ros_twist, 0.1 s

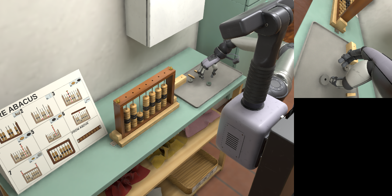R 456 -360 63, 0 1 -100, 52 85 1, 35, tips 13 16 104, 20 63 105, 5 63 105, -8 34 55. Base. Camera -277 762 1086, 54 -52 -66, -70 -71 0

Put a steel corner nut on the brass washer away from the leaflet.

twist: {linear: {x: -0.013, y: -0.032, z: -0.039}, angular: {x: -0.10, y: 0.00, z: 0.03}}
gripper: {position: 0.035}
thumb: {thumb_x: 0.000, thumb_y: 0.000, thumb_z: 0.000}
index: {index_x: 0.000, index_y: 0.000, index_z: 0.000}
middle: {middle_x: 0.000, middle_y: 0.000, middle_z: 0.000}
ring: {ring_x: 0.000, ring_y: 0.000, ring_z: 0.000}
cmd_vel: {linear: {x: 0.000, y: 0.000}, angular: {z: 0.00}}
